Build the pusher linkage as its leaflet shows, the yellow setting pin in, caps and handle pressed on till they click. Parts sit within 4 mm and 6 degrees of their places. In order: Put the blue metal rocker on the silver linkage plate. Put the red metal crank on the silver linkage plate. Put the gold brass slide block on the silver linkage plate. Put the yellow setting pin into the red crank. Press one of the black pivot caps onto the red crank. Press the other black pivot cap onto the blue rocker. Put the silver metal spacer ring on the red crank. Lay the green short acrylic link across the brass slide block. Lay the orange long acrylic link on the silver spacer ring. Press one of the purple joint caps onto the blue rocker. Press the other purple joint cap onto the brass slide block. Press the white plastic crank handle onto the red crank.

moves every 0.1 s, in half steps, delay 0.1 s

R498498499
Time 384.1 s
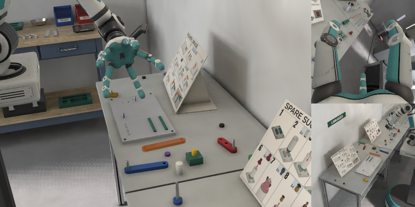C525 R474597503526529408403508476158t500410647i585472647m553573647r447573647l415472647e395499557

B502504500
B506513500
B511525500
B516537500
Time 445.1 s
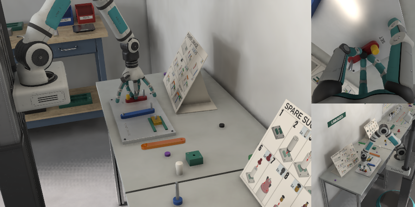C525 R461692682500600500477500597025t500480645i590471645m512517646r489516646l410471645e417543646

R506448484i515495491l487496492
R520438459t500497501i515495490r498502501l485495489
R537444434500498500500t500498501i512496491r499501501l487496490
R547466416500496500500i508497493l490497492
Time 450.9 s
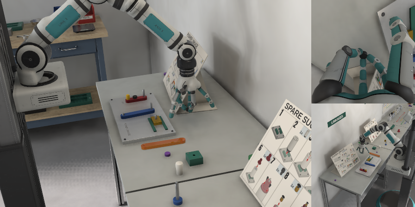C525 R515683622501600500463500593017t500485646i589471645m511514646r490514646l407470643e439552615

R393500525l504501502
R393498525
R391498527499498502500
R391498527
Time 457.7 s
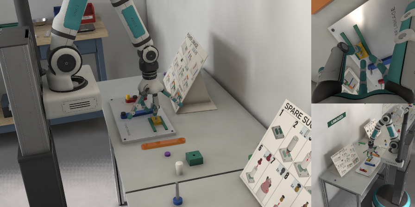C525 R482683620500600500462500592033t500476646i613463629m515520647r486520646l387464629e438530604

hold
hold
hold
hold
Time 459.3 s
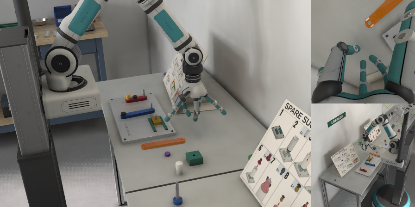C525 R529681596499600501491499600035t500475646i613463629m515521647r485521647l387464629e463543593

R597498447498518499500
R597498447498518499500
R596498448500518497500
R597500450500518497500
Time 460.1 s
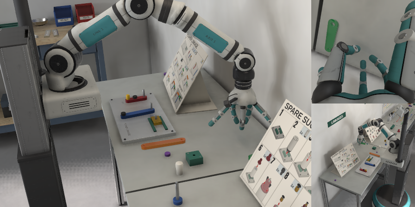C525 R572682574499600501518500598035t500475646i613463629m515521647r485521647l387464629e485572583

R560532468500510497500
R536540481500506497500
R515528492
R504510498
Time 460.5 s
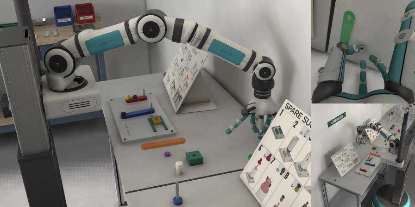C525 R584690568499600501525499597035t500475646i613463629m515521647r485521647l387464629e491587580

hold
hold
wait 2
R497498503
hold
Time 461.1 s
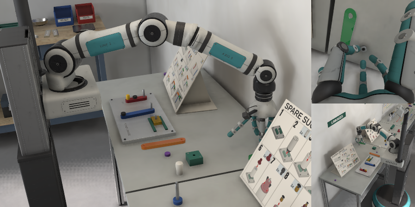C525 R584690568500600501525499597035t500475646i613463629m515521647r485521647l387464629e491587581

hold
hold
R497520500499502502500
R496540502t500501500m499498500r501499500
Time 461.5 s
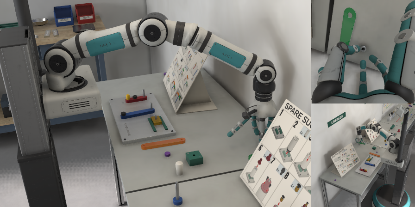C525 R584690568500600501525499597035t500475646i613463629m515521647r485521647l387464629e491588581

R497546503t500505500m497496500r503496500
R499534502t500508500m495493500r505493500
R497518500t500510500m497496500r506491500
Rt500504500m497495500r503496500
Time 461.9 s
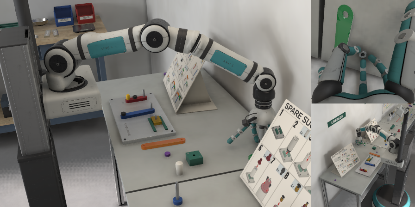C525 R584699569499600500525500597024t500481646i613463629m511516647r488516647l387464629e492593581

R498500499m498498500r500499500
Rt500504497i499501501m498497498r502497497l501500501
Rt500508495i496502503m496495496r504494496l506502505
Rt500511494i493502506m495493495r506492495
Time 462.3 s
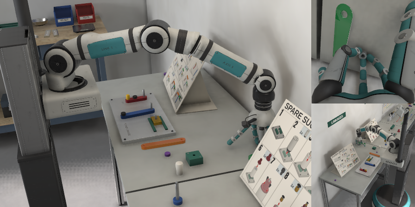C525 R584699569500600500525500597019t500483646i612464630m510514646r490514646l388464629e492594581

R497494500t500509495i494502505m496494496r505493496l506502505
R496472502t500507496i494502505m497495497r504494496l506502505
R495446503t500506497i494502505m497496498r503494497l506502505
R481420513500498500500i494502504l506502504
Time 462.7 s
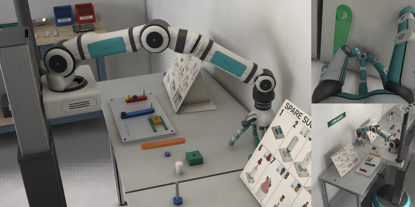C525 R584696569500600500525500597017t500484646i605466636m510513646r490514646l395466636e491589581

R463410524500496500500i494502504l506502504
R443422541500494500500i494502504l507502504
R426448554500492500500t500508496i493502504m496495497r504493496l507502504
R415474564499492502500t500509495m496494496l507502504
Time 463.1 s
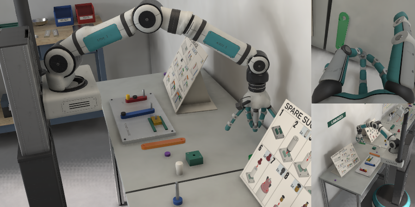C525 R575680575500600500522500598018t500483646i598468641m510513646r490514646l403468641e483568585

R408488565500492503500t500508496m497495497l506502503
R407496567502490501500t500507497i496501502m497496498r504494497l505502502
R408498565502490501500t500508496m497495497r504493496
R409498567500490500500t500509495i497501501m496495497r505492496
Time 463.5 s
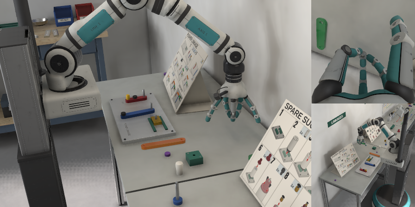C525 R556678589500600500515500599018t500484646i592470644m510513646r490514646l410471645e472553592

R409498567500490500500m496494496r505492495
R408498565502490501500i499501500
R409498564500490503500t500506497i499501500m498496498r503494497
R409498564500490503500t500507496r504494496
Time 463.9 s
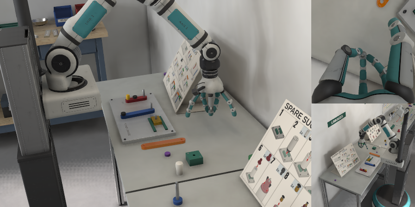C525 R536678603500600500508500600017t500484646i589471645m509513646r490514646l411471645e462543598

R409498567502492501500t500508495m497495497r504493496
R408498565502492501500t500510495m496494497r505492496
R409498564502490501500
R411498565502490501500t500509495r505492495
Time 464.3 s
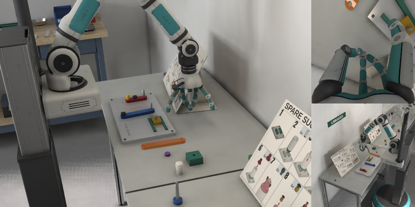C525 R517678618500600500501500600017t500484646i588472645m510513646r490514646l411471645e452536604

R414498568502490501500t500508496m496495497
R415498572500490500500t500509495m496494496r505491495
R417498573500490500500
R421496577502490501500
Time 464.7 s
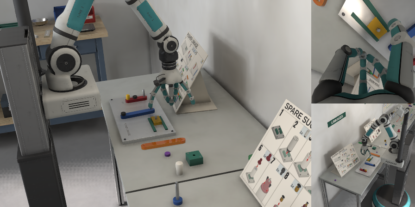C525 R498678633500600499494501600017t500484646i589472645m509513646r490514646l411471645e442532610

R427496583502490501500
R433498588503492500500
R441498592503492500500
R450498597502490501500
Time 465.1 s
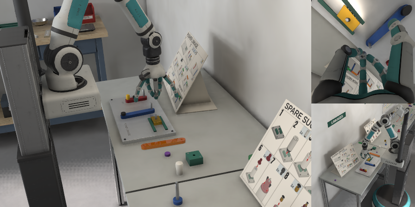C525 R483678652501600500487501599017t500484646i589472645m509513646r490514646l411471645e436532617

R458498602502490501500
R466498603502490501500
R468498600502490501500
R474498581503492503500
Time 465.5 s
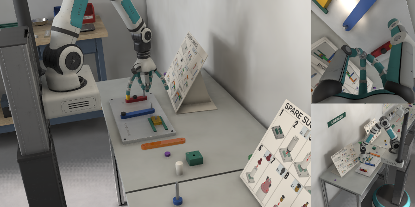C525 R474678673501600499480501598017t500484646i589472645m509513646r490514646l411471645e434535627

R481498558
R489498530503498500500
Rt500506497m498498499r503494497
hold
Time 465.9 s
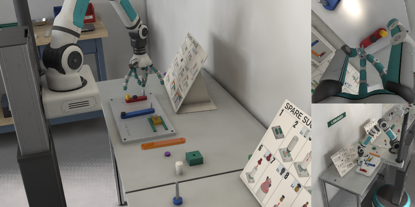C525 R471678685500600500477500597017t500484646i589472645m509513646r490514646l411471645e433536631

hold
Rm498497498r503493496
hold
R501498496
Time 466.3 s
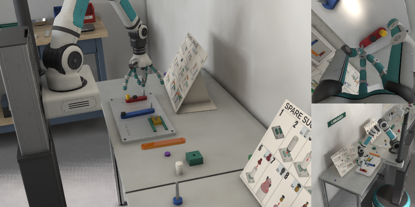C525 R471678684500600501477499597018t500484646i589472645m510514646r489514646l411471645e433536631

hold
hold
hold
R498512499
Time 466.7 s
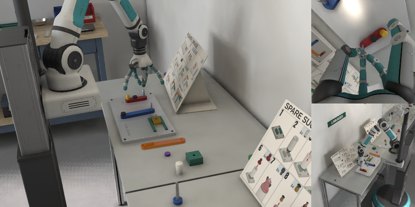C525 R471678684500600501477499597018t500484646i589472645m510514646r489514646l411471645e433536631

R500528500
R500530500
R500526500
R498530499
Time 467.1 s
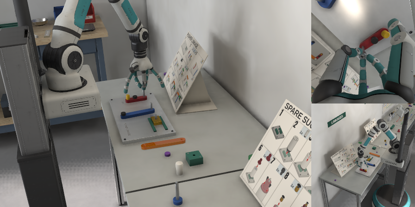C525 R471683685500600500477500597018t500484646i589472645m510514646r489514646l411471645e436539634

R498538499
R498538499
R500532497
R500516497
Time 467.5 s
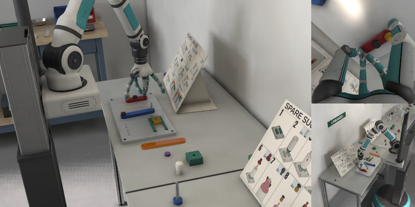C525 R471691685500600500477500597018t500484646i589472645m510514646r489514646l411471645e439543639

hold
Rt499507496r504494496
Rt499508495m497496498r505493496
Rt499507497m498497499r504494497
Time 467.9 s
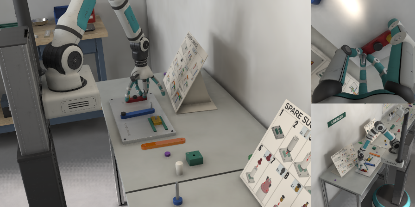C525 R471692685500600501477499597017t500484646i589472645m510513646r490514646l411471645e439544639

Rt500502499m499499499r501498499
R497496497t500499500m500501500r499500500
Rt500499500
Rt500499500m501501500r499500500
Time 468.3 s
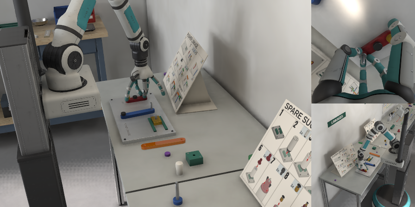C525 R471692685500600501477499597020t500482646i589472645m510514646r489515646l411471645e439544639

R500498497t500499500m501501500r499501500
Rt500497500i503499499m502503500r498503500l497499499
Rt500495500i510497495m503504500r497504500l490497495
R497488497t500497500i515495491m502502500r499502500l484495491
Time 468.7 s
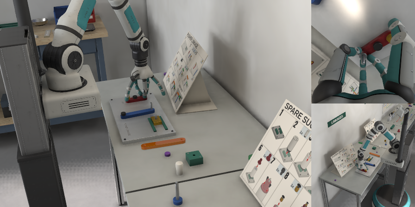C525 R471692685500600501477499597026t500479646i592470644m512517646r487517646l408470643e439544639

R497466497t500496500i515495490m503504500r498504500l485495490
R501444490t500494500i514495490m504506500r496506500l488496491
R507432474i510496493l491497493
R512438450i506498495m503504501l494498495
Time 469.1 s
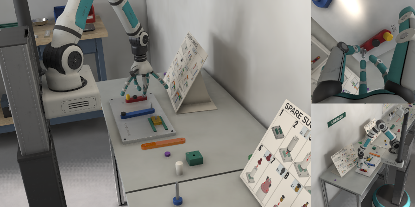C525 R472682683500600501477499597039t500473646i610464632m516522646r484522646l391465632e435538632

R519466421500498500500i503499497r499501500
R525490402
R527498393499498502500l497499497
R530498393
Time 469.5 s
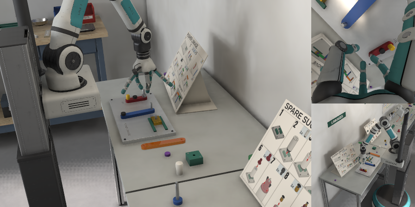C525 R477678663500600501476499597042t500472646i612463629m517524647r483523646l390465632e435532621

R534500397498498499500
R542500401
R549500402l498499498
R555500404498498499500
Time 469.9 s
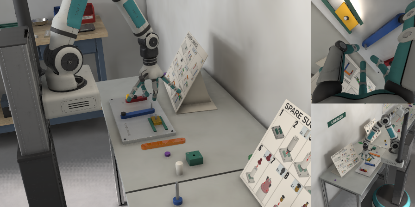C525 R486678642500600501475499597042t500472646i613463629m517524647r483523646l388464630e438531612

R562500408
R567498412l500500499
R571498416498498499500
R574500419
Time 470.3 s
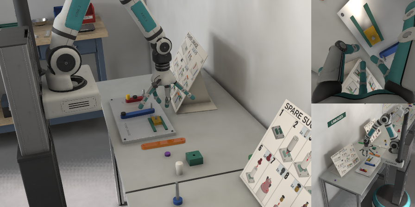C525 R500678624500600501473499596042t500472646i613463629m517524647r483523646l389464631e444532605

R579500423498498499500
R580500424l498499498
R580498424l498499498
R579498425498498499500
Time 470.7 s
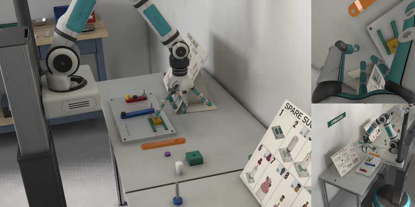C525 R517678608500600501472499596042t500472646i613463629m517524647r483523646l391465633e453537598

R580498427l496499496
R580500427498498499500
R579500425
R579498425
